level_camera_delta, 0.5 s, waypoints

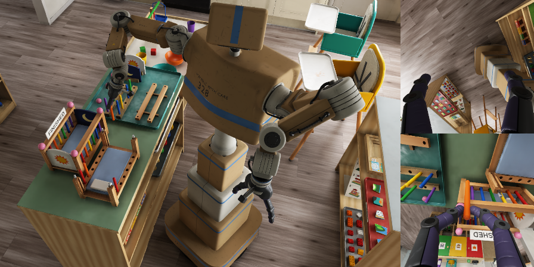R -391 1183 1186, -34 94 6, -16 0 -99, 7, tips 0 -12 146, 0 11 147. L 205 984 548, 0 100 0, -72 0 69, 126, tips 0 75 146, 0 -74 147. Base. Camera 1439, 3 76 65, 100 -4 0

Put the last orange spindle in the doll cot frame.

R502533306500438500493t500508497i500489495 L500500499 B500500500
